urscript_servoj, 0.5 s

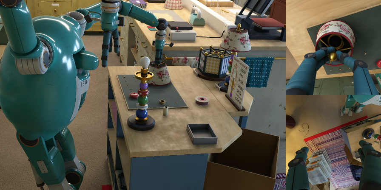R joints 14 147 13 103 -31 91 112, 308 -315 1248, 0 0 -100, 0 100 0, 126, tips 0 -75 146, 12 74 147, -12 74 147. L joints 81 89 -100 65 -70 67 -102, 421 643 901, -2 8 -100, 0 -100 -8, 3, tips 0 13 144, 12 -5 146, -12 -9 146. Torso joints 482. Base. Camera 531 -1464 1651, -8 90 -42, 99 12 6
servoj([0.2496, 2.5663, 0.2235, 1.8052, -0.5360, 1.5822, 1.9565]) # right
rq_move(0) # right
set_thumb([0.000, -0.075, 0.146]) # right
set_index([0.012, 0.074, 0.147]) # right
set_middle([-0.012, 0.074, 0.147]) # right
servoj([1.4172, 1.5594, -1.7488, 1.1270, -1.2232, 1.1737, -1.7807]) # left
rq_move(248) # left
set_thumb([0.000, 0.013, 0.144]) # left
set_index([0.012, -0.005, 0.146]) # left
set_middle([-0.012, -0.009, 0.146]) # left
set_torso([0.482])
set_base([0.000, 0.000, 0.0000])

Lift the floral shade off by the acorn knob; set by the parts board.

servoj([1.4178, 1.5600, -1.7488, 1.1279, -1.2236, 1.1744, -1.7803]) # left
rq_move(191) # left
set_thumb([0.000, 0.029, 0.144]) # left
set_index([0.012, -0.027, 0.146]) # left
set_middle([-0.012, -0.027, 0.146]) # left
